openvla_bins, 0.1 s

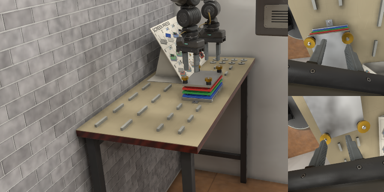R 301 -169 1625, 9 93 34, -85 -11 52, 42. L 193 -113 1501, 9 93 35, -69 -19 70, 42. Base. Camera 569, -9 -93 -35

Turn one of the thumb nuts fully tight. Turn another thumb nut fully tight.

132 128 127 125 98 116 97 125 127 130 125 100 117 98 128 128 128
